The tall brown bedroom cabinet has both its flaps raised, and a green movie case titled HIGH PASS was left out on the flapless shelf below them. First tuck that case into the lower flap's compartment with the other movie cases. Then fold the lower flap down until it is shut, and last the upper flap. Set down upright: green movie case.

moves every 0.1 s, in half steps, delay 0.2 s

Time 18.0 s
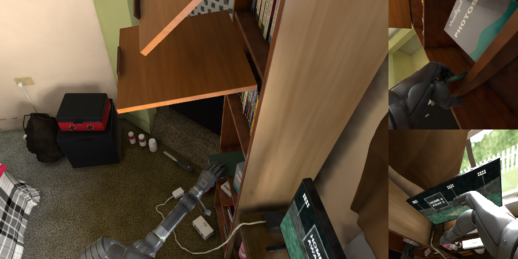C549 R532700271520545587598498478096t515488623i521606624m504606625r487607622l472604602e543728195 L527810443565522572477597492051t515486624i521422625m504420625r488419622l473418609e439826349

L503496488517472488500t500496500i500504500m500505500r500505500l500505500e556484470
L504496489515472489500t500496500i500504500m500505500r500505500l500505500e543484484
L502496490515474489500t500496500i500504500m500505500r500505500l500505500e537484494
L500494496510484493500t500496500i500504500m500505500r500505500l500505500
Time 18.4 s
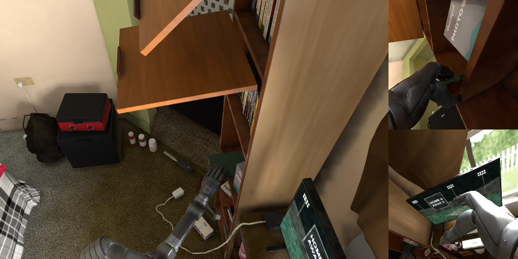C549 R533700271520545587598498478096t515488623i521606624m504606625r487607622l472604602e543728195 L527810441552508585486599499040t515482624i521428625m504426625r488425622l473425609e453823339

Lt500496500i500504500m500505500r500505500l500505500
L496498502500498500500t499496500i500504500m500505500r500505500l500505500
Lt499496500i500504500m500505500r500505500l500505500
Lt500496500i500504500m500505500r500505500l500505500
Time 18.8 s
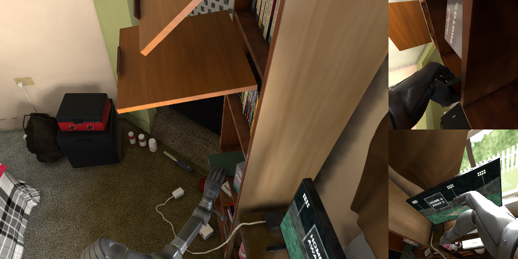C549 R533701271520545587598498478096t515488623i521606624m504606625r487607622l472604602e543728195 L528809440541500591491599505029t516477624i521433625m504432625r488432622l472431609e458821338

Lt500495500i500504500m500505500r500505500l500505500
Lt500495500i500505500m500505500r500505500l500505500
Lt500495500i500505500m500505500r500505500l500505500
Lt500495500i500499500m500506500r500505500l500505500
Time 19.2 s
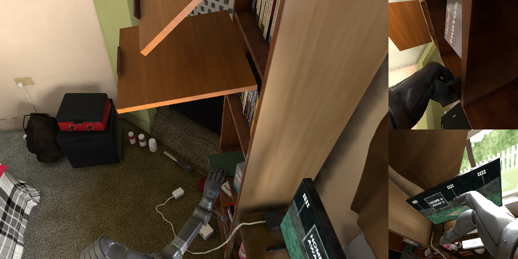C549 R532700271520545587598498478096t515488623i521606624m504606625r487607622l472604602e543728195 L527809440541500591491599505019t515472624i521438625m504439625r488438622l472437609e458821338

Lt500495500m500506500r500505500l500505500
Lt500498499i500504499m500501499r500505500
Lt500492498i500507499m500502498
Lt501487496i500509498m500504497
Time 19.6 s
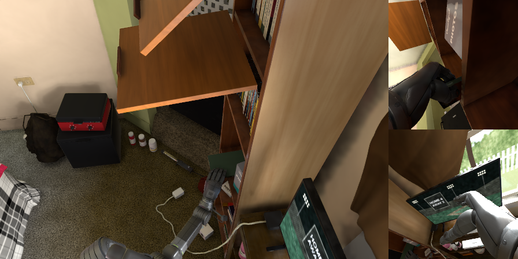C549 R532700271520545587598498478096t515488623i521606624m504606625r487607622l472604602e543728195 L527809440541500591490599505012t515468625i521439626m504443627r488444622l472444609e458821338

Lt501486495r500502499
Lt501485495i499510497m500506498r500503499l500502500
L498500501
Lm501505498
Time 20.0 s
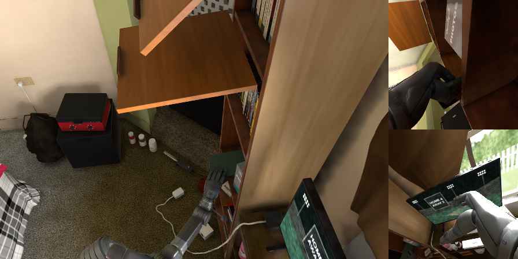C549 R532700271520545587598498478096t515488623i521606624m504606625r487607622l472604602e543728195 L527809440541500591490599505010t516467624i521441626m504443625r487447622l472445609e458821338

hold
hold
L484484499e483510497
L468470497e467518491
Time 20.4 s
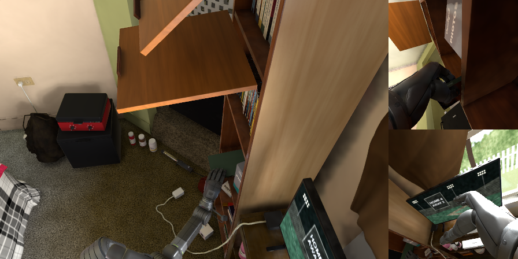C549 R532700271520545587598498478096t515488623i521606624m504606625r487607622l472604602e543728195 L527809440541500591491599505009t516467624i520441626m504444626r487448622l472447609e458821338

L449456495e448526488
L438450493500502496500e438528493
L428446496499506494500e421530505
L425444499496512491500e416526514
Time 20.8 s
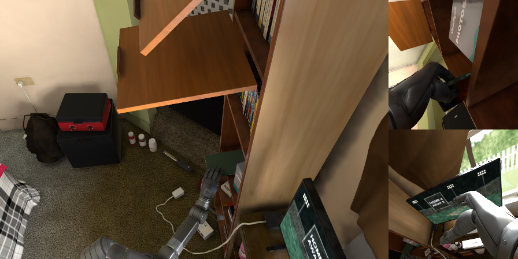C549 R533700271520545587598498478096t515488623i521606624m504606625r487607622l472604602e543728195 L522805440541500591490599504009t516467624i520441626m504444626r487448622l472447609e452824336

L427442503493518485500t499485495r501503499
L430442506491524480500
L436440505487526477500
L444442502486526478500
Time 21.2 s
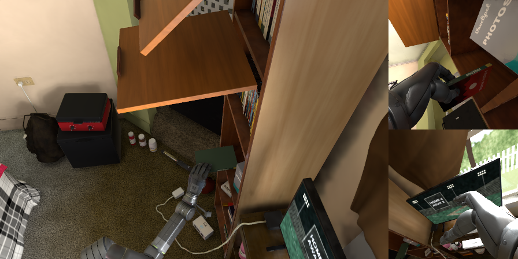C549 R532700271520545587598498478096t515488623i521606624m504606625r487607622l472604602e543728195 L508794439547500588496600502009t516467624i520441626m504444626r487448622l472447609e436829338

L453440498485526476500
L459442492485526476500
L466442489485526476500
L471444485483526477500
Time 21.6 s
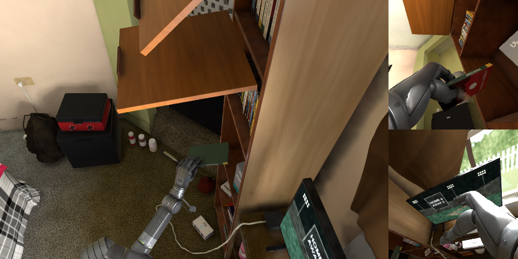C549 R532700271520545587598498478096t515488623i521606624m504606625r487607622l472604602e543728195 L498783440563500578511599491009t515467624i520441626m504444626r488448622l472447609e424830343

L475440483483528477500
L477442480483526477500
L478442477483526477500
L482442475481526478500
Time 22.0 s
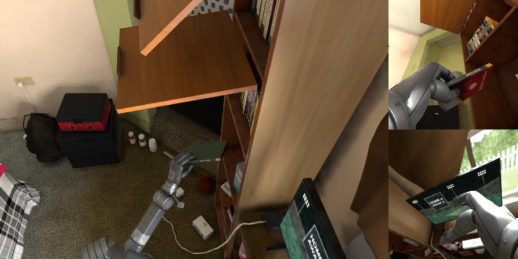C549 R532700271520545587598498478096t515488623i521606624m504606625r487607622l472604602e543728195 L492772436576498565523594476009t515467624i520441626m504444626r488448622l472447609e417830346

L482440475481526478500
L485438476480526476500
L486436475480524476500
L490436474480524476500
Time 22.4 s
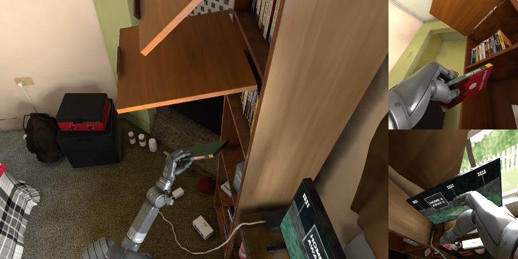C549 R532700271520545587598498478096t515488623i521606624m504606625r487607622l472604602e543728195 L489760431586493550531586459009t515467624i520441626m504444626r488448622l472447609e417829348

L492434473482524475500
L493434475480524476500
L497432475480524476500e575488505
L501428473478524477500e587480506
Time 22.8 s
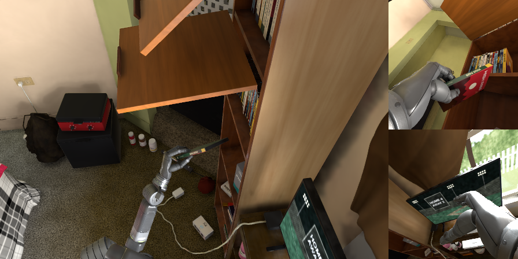C549 R532700271520545587598498478096t515488623i521606624m504606625r487607622l472604602e543728195 L487747426592484536535573442009t515467624i520441626m504444626r488448622l472447609e426829347

L506426475478522477500e585474514
L511424477477522478500e578468521
L517424479477522478500e572462528
L520422477477520478500e571456529
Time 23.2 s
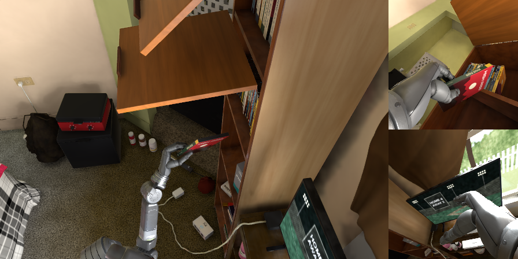C549 R532700271520545587598498478096t515488623i521606624m504606625r487607622l472604602e543728195 L488733420594474524535558426009t515467624i520441626m504444626r488448622l472447609e442825349

L523420478475520479500e571450531
L526418479472520478500e570444534
L528416480472520478500e568438533
L529418482473518479500e564436530
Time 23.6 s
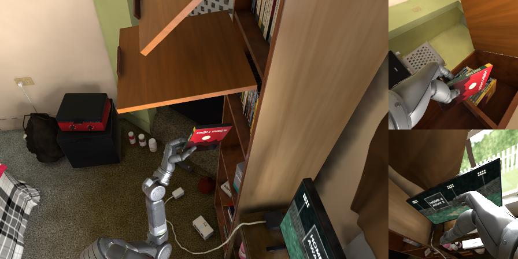C549 R532700271520545587598498478096t515488623i521606624m504606625r487607622l472604602e543728195 L492718416592464516531539413009t515467624i520441626m504444626r488448622l472447609e456817354

L531416481472518478500t499486496m500503499e562430529
L527424483475516479500e553434524
L518448487483510486500e534454515
Le511480506
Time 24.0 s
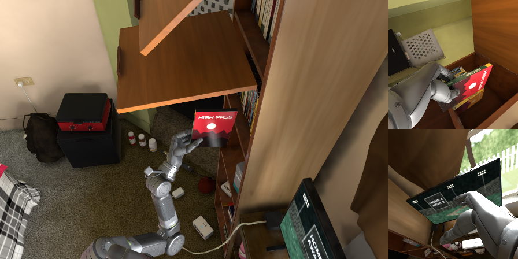C549 R532700271520545587598498478096t515488623i521606624m504606625r487607622l472604602e543728195 L498701412587453512523517404009t515467624i520441626m504444626r488448622l472447609e469804361

L497496499
hold
hold
hold
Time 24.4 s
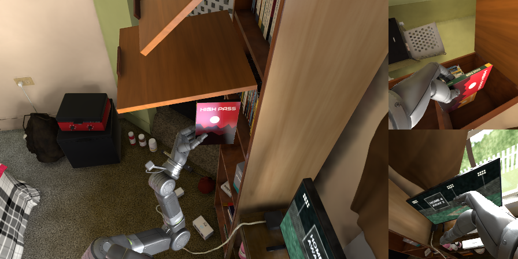C549 R532700271520545587598498478096t515488623i521606624m504606625r487607622l472604602e543728195 L501695410585449513519508402009t515467624i520441626m504444626r488448622l472447609e473798363

L541502508509496496500e480518505
L584506514517494494500e466528511
L605514518517494494500e471522513
L595510516512496497500e487504510
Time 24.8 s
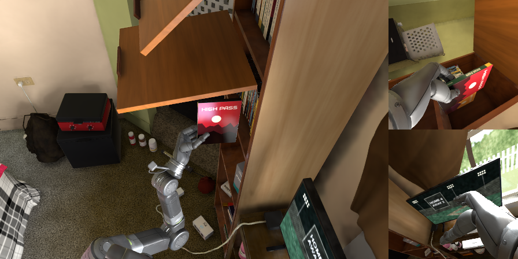C549 R532700271520545587598498478096t515488623i521606624m504606625r487607622l472604602e543728195 L506695411584447512521512403009t515467624i520441626m504444626r488448622l472447609e472799363

L583506513505498497500e499492512
L573502510e504484514
L561504509e505486511
L551506510e506488508
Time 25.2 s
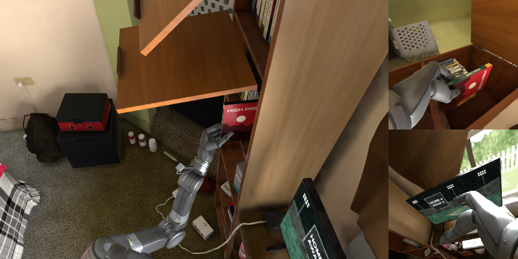C549 R533700271520545587598498478096t515488623i521606624m504606625r487607622l472604602e543728195 L525697414583445510524518405009t515467624i520441626m504444626r488448622l472447609e469801366

L532508507e500494504
L517510503e497500503
L503504501
L498502501
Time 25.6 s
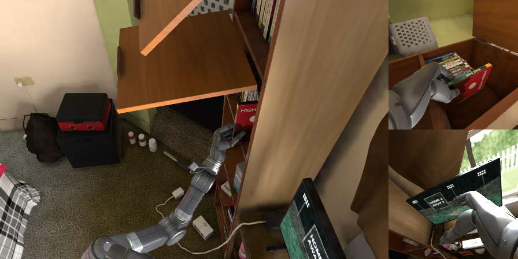C549 R533700271520545587598498478096t515488623i521606624m504606625r487607622l472604602e543728195 L534699416583445510524518405009t515467625i520441626m504444626r488448622l472447609e469799368

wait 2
L498500501t499493498i500505498m500502499r500501499
Lt499500500i500501500m500501500r500501500l499500500
Lt500501500i500499500m500499500r500499500l499499500
Lt500501500i500498500m500498500r500498500l499498500
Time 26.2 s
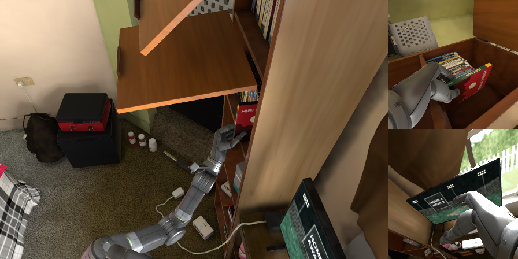C549 R532700271520545587598498478096t515488623i521606624m504606625r487607622l472604602e543728195 L535699416583445510524518405010t515467625i520441626m504444626r488448622l473447609e469799368

Lt500501500i500497500m500497500r500497500l499498500
L498498501500500500500t500502500i500497500m500497500r500497500l498496500
Lt500507500i500493500m500490500r500490500l498485500
Li500492499m500489499r500485500l499480500
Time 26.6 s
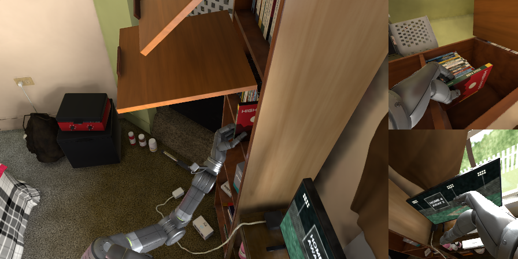C549 R532701271520545587598498478096t515488623i521606624m504606625r487607622l472604602e543728195 L535699416583445510524518405014t515469625i520439626m504442626r488446622l474446609e469799368

Li500494499l500483499
Lm500497500l500493500
Ll499500500
Ll499503501
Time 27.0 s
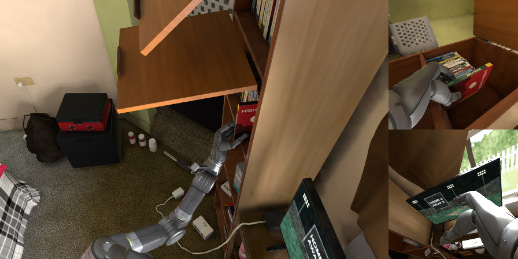C549 R533701271520545587598498478096t515488623i521606624m504606625r487607622l472604602e543728195 L535700416583445510524518405030t515476625i520431625m504431625r488432622l473427609e469799368

Lt500499500
Ll500501500
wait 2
L481496498e486504513
L455494494e468508526
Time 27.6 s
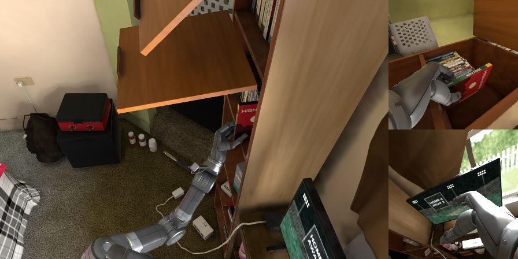C549 R532700271520545587598498478096t515488623i521606624m504606625r487607622l472604602e543728195 L535699416583445510524518405030t515475625i520430625m504431626r488430622l472428609e469799368

L437488492498500501500e459508534
L436484490497502503500
L452480487493506510500
L471476485488510517500
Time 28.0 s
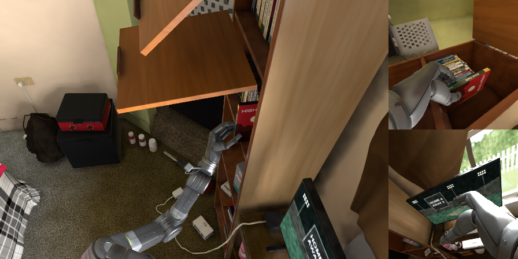C549 R532700271520545587598498478096t515488623i521606624m504606625r487607622l472604602e543728195 L528699415583445511524518405030t515475625i520430625m504431626r488430622l472428609e464800372

L487468482483514521500
L495464480482516524500
L500464480481518526500e509426544
L500464480479518527500e514422540
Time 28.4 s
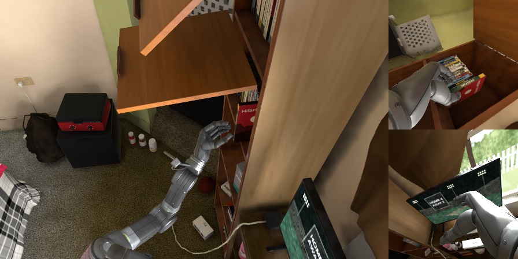C549 R532700271520545587598498478096t515488623i521606624m504606625r487607622l472604602e543728195 L522695412588454509517512402030t515475625i520430625m504431626r488430622l472428609e460795380

L498470486484514523500
hold
hold
L497500499
